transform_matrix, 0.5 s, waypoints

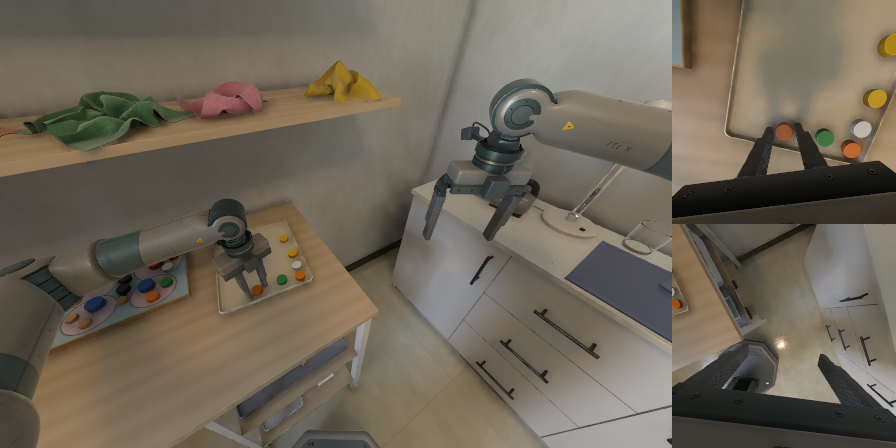R 515 -271 240, 0 0 -100, 0 -100 0, 128. L 510 237 22, 0 0 -100, 74 -67 0, 40. Base. Camera 140 1 586, 76 1 -65, 1 -100 0
right matrix: 1.000 0.000 -0.002 0.515 0.000 -1.000 0.000 -0.271 -0.002 0.000 -1.000 0.240; gripper: 0.128
left matrix: 0.668 0.745 0.000 0.510 0.745 -0.668 0.001 0.237 0.001 0.000 -1.000 0.022; gripper: 0.040
base: 0.000 0.000 0.000

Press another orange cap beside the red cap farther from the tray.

right matrix: 1.000 0.000 -0.003 0.515 0.000 -1.000 -0.001 -0.272 -0.003 0.001 -1.000 0.240
left matrix: 0.668 0.745 -0.001 0.510 0.745 -0.668 0.001 0.237 0.000 -0.001 -1.000 0.020; gripper: 0.000
